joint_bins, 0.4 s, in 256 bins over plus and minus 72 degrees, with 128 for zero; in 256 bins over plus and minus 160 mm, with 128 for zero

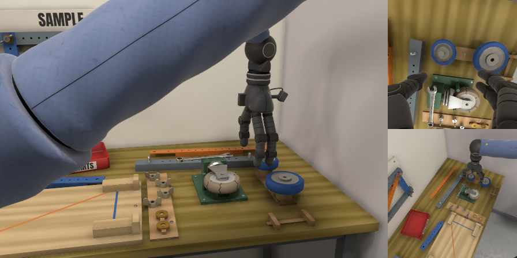R joints 14 123 -28 103 -70 30 -79, 456 -816 105, 2 3 -100, -100 7 -1, 113, tips 0 -68 176, 15 67 178, -15 67 178. Torso joints 466. Base. Camera -316 -415 434, 91 -28 -30, -30 -95 -2

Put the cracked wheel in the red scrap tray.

131 130 126 136 131 126 166 189 128 128 128 128 128 128 128 128 128 128 128 128 128
